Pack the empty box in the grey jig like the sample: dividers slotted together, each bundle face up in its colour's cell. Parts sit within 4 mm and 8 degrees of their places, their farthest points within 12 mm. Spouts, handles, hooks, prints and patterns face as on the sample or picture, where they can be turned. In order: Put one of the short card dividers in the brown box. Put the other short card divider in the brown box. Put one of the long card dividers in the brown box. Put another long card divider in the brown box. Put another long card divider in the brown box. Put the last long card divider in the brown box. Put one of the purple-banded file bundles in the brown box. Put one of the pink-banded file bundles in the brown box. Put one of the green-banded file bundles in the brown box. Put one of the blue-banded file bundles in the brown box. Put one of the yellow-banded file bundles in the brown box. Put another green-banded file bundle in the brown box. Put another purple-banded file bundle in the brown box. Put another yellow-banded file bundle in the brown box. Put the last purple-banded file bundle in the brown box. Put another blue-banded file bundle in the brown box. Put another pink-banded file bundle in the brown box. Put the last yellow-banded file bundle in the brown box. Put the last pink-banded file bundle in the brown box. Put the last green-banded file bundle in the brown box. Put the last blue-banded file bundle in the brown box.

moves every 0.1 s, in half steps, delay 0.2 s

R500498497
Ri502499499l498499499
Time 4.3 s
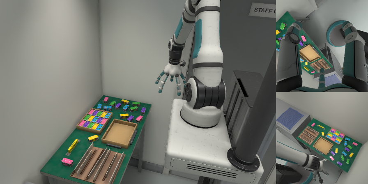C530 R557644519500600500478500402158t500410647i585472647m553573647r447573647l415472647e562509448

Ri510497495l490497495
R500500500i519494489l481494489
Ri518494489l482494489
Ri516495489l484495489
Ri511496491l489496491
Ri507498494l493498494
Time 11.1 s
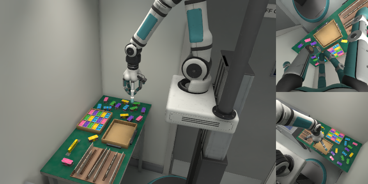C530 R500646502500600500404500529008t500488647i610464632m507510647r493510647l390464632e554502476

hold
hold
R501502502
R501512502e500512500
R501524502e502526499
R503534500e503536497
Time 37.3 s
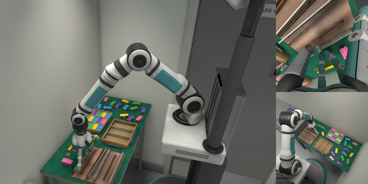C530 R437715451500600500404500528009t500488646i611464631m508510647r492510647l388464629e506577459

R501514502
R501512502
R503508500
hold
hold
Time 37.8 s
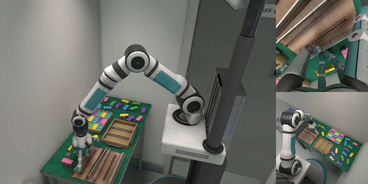C530 R437718452500600500404500528009t500488646i611464631m508510647r492510647l388464629e504579460

Rt500502500m499499500r501499500
Rt500505500m497496500r503496500
hold
Rt500505500m496495500r504495500
Rt500501499m495495501r505495501
Rt500503498i500500499m497498497r503498497l502501502
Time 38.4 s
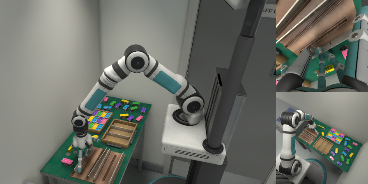C530 R437718452500600500404500528004t500492647i611464631m507508648r493508648l388464629e504579459

R501496502i499500501r503498496l504501504
R501482502t500503498l505501504
R503464503l503501502
R507454505i500501500
R508452509i499501501l502501501
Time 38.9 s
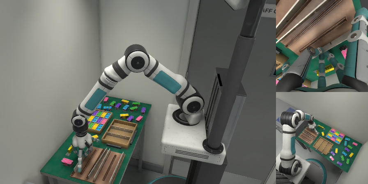C530 R436717452500600500404500528003t500493646i609464633m507508647r494508648l391464632e504578460

R513460518
R519470528i498500501
R527480540i499500501
R537488553i498500501l500500501
R547494570i498501501
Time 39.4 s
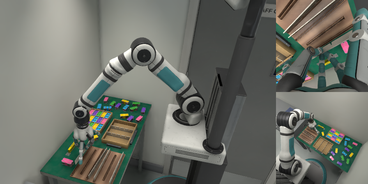C530 R439706455500600500404500528003t500493646i608465634m507508647r494508647l394466635e511571462

R557498585i499500501
R564500593i499500500
R565498594l500500499
R562498594l499500499
R562500591l500500499
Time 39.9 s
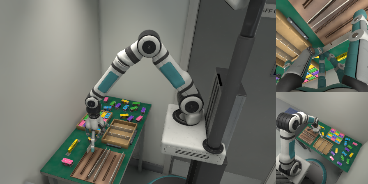C530 R450705473500600499404500528003t500493646i607465635m507508647r494508647l394466635e518565471

R560500585i501500500
R554500578l501500501
R542506561
R531514545
R518518527
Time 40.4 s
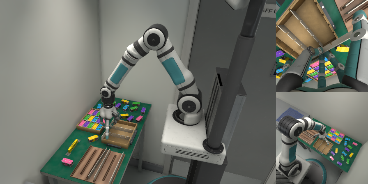C530 R467705499499600499404500528003t500493646i606465635m507508647r494508647l394466635e525561482

R510520512
R505512503
hold
hold
R503502500504500502500
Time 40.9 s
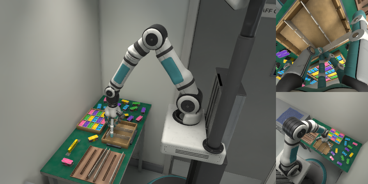C530 R471710506500600499404500528003t500493646i606466635m507508647r494508647l395466636e524562486

R506504500507498505500
R504506499
R501508502
R501510502
R503510500
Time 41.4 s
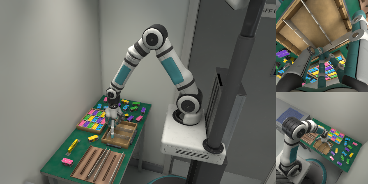C530 R472711506498600503404497527003t500493646i606466635m507508647r494508647l395466636e524562485

R503512500
R501516502
R501518502
R503518500
R502514499
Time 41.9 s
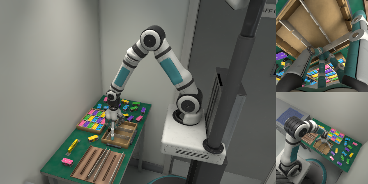C530 R472714506498600503404497527003t500493646i606466635m507508647r494508647l395466636e522564486

R500510500
R503506500
R503502500
hold
hold
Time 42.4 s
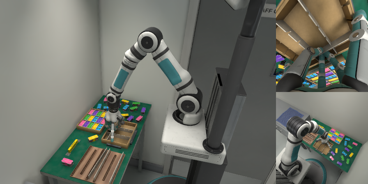C530 R472718506498600502404497527003t500493646i606465635m507508647r494508647l395466636e519566487

Rm498498499r502498499
Rt500501500m499499500r501499500
Rt500499500i501500500m500500499r500500499
Ri501500500m500500499r500500499
Rt500499500i499500500m501501500r499501500
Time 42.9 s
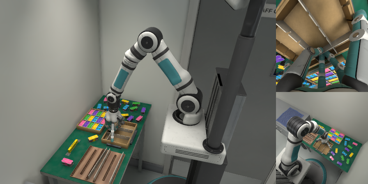C530 R472718506498600502404497528004t500492646i607465635m507508648r493508648l395466636e519566487

Rt500499500m501501500r499501500
Rt500498500i496501503r499501500
Ri500500499
R503498503
R503492503i502499498r500501500
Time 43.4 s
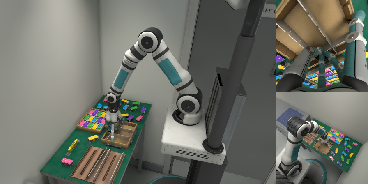C530 R472718506498600502404497528007t500490646i606466636m508509647r492509647l395466636e519566487

R503484500500500500500
R507482499499500498500i501500499
R511482498499502498500i506498495m499500500l497499497
R513488497499502498500t500499500i507498494r501499500l495498495
R513498497499500498500r501499499l494498495
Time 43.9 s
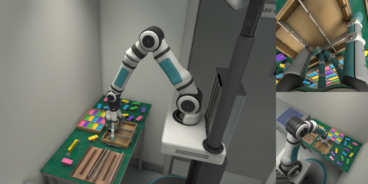C530 R472716506498600501404498528008t500489646i603467638m508510647r492510647l395466636e521565487

R510508499i507498494
R506514500l497499498
R504516499i506498494
R510520497i503499497
R511520498i502499498m500502501r501502501
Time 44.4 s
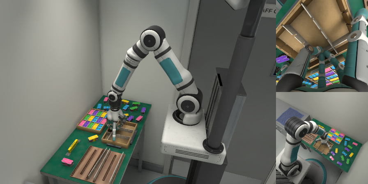C530 R475716505499600501404499528007t500488646i610465632m507509646r493509646l388463630e522564487

Ri503499497
Ri502499498m500504502r501503502
Rr501504502
R510516497m499505503r501504503
R512502495r501505503
R509488492m499505503
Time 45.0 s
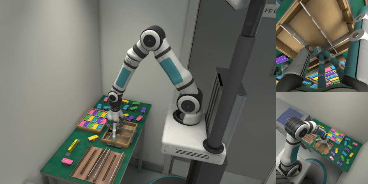C530 R474716505498600501404497528006t500489646i612464630m507507645r493508645l388463630e522564487

R505476485
R505466478m500499499r501499499
R507472465m500498498
R507482452r500498498l500500499
R507492428m499499499
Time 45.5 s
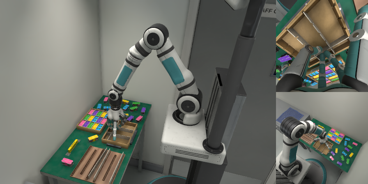C530 R476711501499600501404499528010t500488646i612463630m508511648r493511648l388463630e525561484

R510498407m499499500r500499500l499500499
R511498396
R511498393l498499498
R513500389l496499496
R513500389
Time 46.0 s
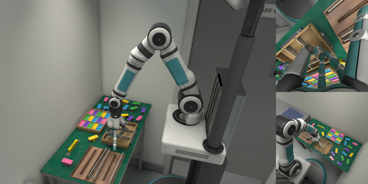C530 R478709481499600501404499528009t500488646i612463630m507510647r492510647l390464632e528558473

R511498390
R510498392
R509500403
R509502418
R506508437
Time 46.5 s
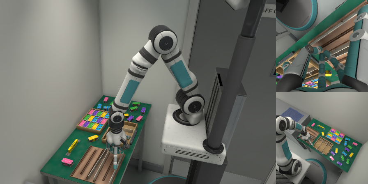C530 R481710448499600502404499528008t500488646i612463630m507510647r493510647l389464631e529557459

R505516454
R503522473
R502520487
R503512497
hold
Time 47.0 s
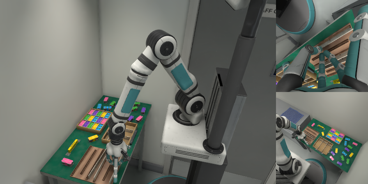C530 R483714435499600501404499528008t500488646i612463630m507510647r493510647l389464631e527560451

hold
R501508502
R501514502
R501516502499500498500
R501512502
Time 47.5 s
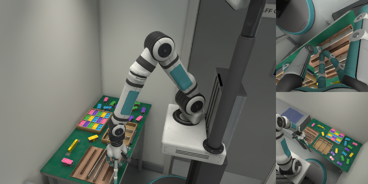C530 R483715434499600501404499528008t500488646i612463630m507510647r493510647l389464631e525561450

R503508503
hold
R501498502
Rt500501500m498498499r502498499l498499498
Rt500505500m496495499r504495499
hold
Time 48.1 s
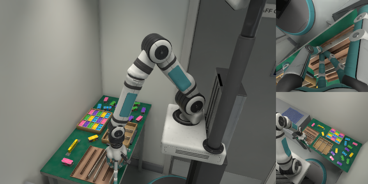C530 R483719435500600500404500528008t500488646i612463630m507510647r493510647l389464631e523563449

Rt500505500m496495502r505495502
Rt500502499m496497500r504496500
Rt500502498i499500501m497498496r503498496l501500500
R503498500i498501502m497498495l501501501
R501484502i497501503l501501501
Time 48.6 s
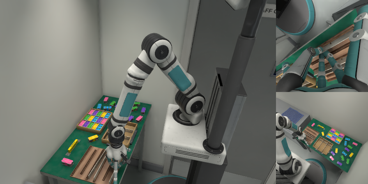C530 R483718435500600500404500528002t500491647i612463630m506507650r494506650l389464631e523563449

R503466503
R502456506l499499499
R502454509l499499499
R503460519
R502468530
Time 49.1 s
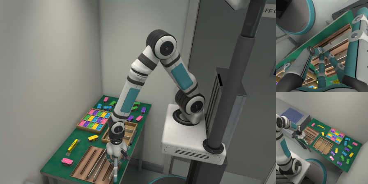C530 R483711435500600500404500528003t500492646i610464632m507508647r493508647l392465634e527560451

R500480540
R500488552
R499494572
R499498591
R499498601
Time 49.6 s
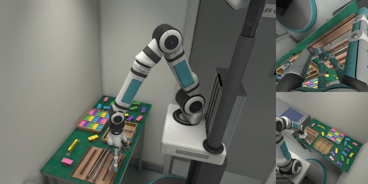C530 R482705444500600500404500528003t500492646i609464632m507508647r493508647l391465633e533555457

R499498603
R499498606
R497500608
R497500608
R499498606
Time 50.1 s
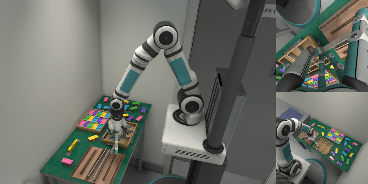C530 R481705473500600499404500528003t500492646i609464632m507508647r493508647l391465633e533555469

R500498598
R498502586
R499508567
R499514548
R501518528
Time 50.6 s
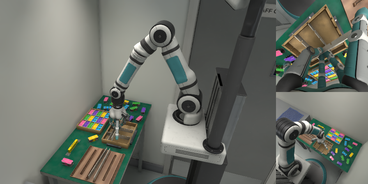C530 R480706499500600499404500528003t500492646i609464632m507508647r493508647l391465633e532557481

R502518514
R501512504
hold
hold
hold
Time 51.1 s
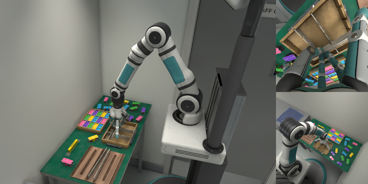C530 R479710504500600500404500528003t500492646i609464632m507508647r493508647l391465633e528560485

R503498500
hold
R503498500
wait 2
R503500500498500501500
R504502499498500504500
R504506499
R503508500498500501500
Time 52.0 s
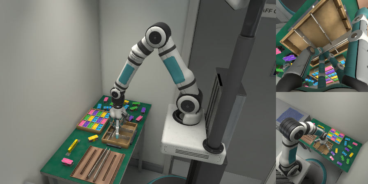C530 R479710504500600500404500528003t500492646i609464632m507508647r493508647l391465633e528560485

R501510502
R501510502
R503514500
R503516500
R500518500
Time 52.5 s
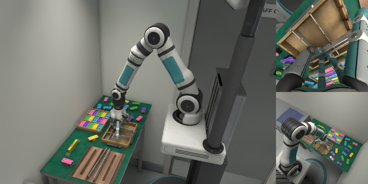C530 R480713504499600499404499528003t500492646i609464632m507508647r493508647l391465633e526561486

R501516502
R503514500
R503510500
R503506500
hold
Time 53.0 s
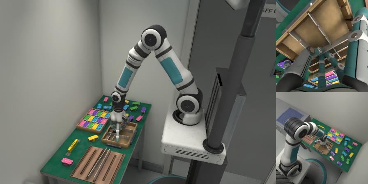C530 R480717504499600499404499528003t500492646i609464632m507507647r494507647l391465633e523564488

hold
R504500502
R503500503
R503500503
hold
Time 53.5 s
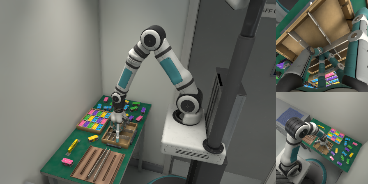C530 R480718504498600499404499528003t500492646i609464632m506507647r494507647l391465633e523564488

hold
Rt500501499m499499499r501499499
Rt500500501m499500500r500500501
Rt500499500m500501500r500501500
Rm500501500r499501500
Rt500499499m501501499
Rt500498500m501501500r499501500
hold
Ri501500499m500501500l499500499
R503490500i502499498r501501499l497499497
R503478500i503499497
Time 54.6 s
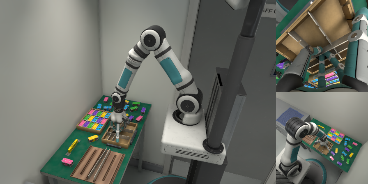C530 R480718505499600499404499528007t500489646i609464632m508509647r492509647l391465633e523564488

R500470494t500499500m499500500
R500474484502500499500i504499497
R500484469l496499496
R498492452
R500498448
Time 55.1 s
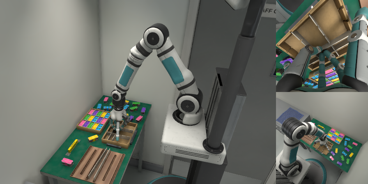C530 R480713503499600499404499528008t500488646i610464631m508510647r493510646l392465633e526561486

R500500460502500499500l498499498
R500502479
R501506492
R502508499l496499496
R501510502
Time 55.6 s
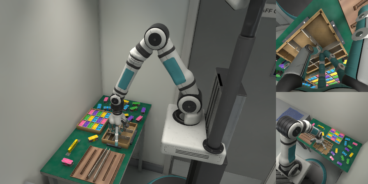C530 R479713492500600501404500528008t500488646i613463629m507509647r493510646l392465633e526560480

R501508502
Rl498499498
hold
Rm500501500
Rr501501501l496499496
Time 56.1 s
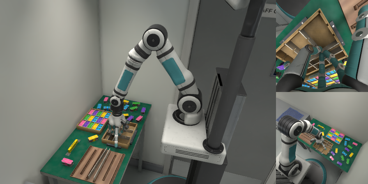C530 R479715492500600500404500528007t500488646i613463629m507509646r493509646l392465633e524561480

R505498503m500502500
R508488509l497499498
R510486523m499500500
R516490544l496499496
R517496551r500499500
R514498541
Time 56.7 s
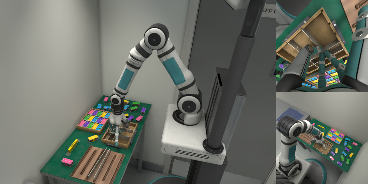C530 R480713494500600500404500528009t500488646i613463629m508510647r493510647l390464632e526560481

R510502523
R505506509
R503510503
R501514502
R504518499
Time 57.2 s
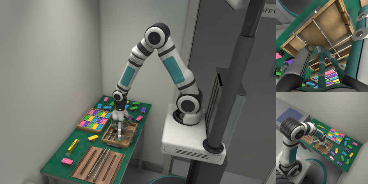C530 R483713503500600500404500528008t500488646i613463629m507510647r492510647l387464629e527561485

R509520498
R510520497
Rr500503500
hold
Rm500503501
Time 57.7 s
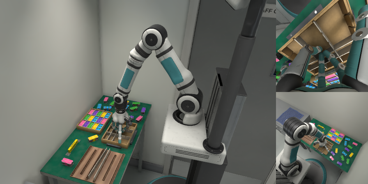C530 R484718503500600500404500528006t500488646i613463629m507507646r493507646l387464629e524563487

Rr501504501
R500492500m500504502r501504502
R500478500r501505502
R498466494m500504502r501504502
R495462485m500501500r501501500
R491468474500502500500m500499499r500499500
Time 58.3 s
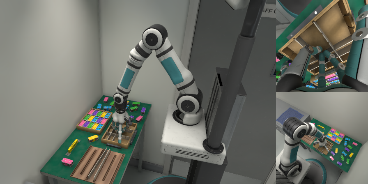C530 R484716502500600500404500528009t500488646i613463629m507510647r493510647l387464629e525562486

R486478465m499498499r500498499
R480488452
R471494433498502501500
R464496418
R460498408500502500500
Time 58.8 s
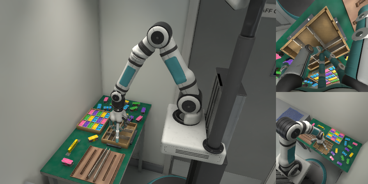C530 R481710496500600500404500529009t500488646i613463629m508510647r493510647l387464629e529558480

R459498403500502500500
R459498403498502501500
R459498406498502501500
R458498407498502501500
R461500412497502500500
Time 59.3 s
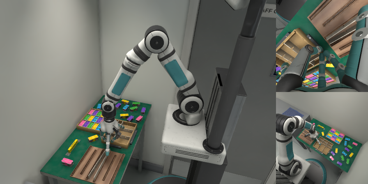C530 R469709469500600501405500531008t500488646i613463629m507510647r492510647l387464629e524560468

R466500424497502500500
R475504440498502501500
R481512456
R488518471
R495522485
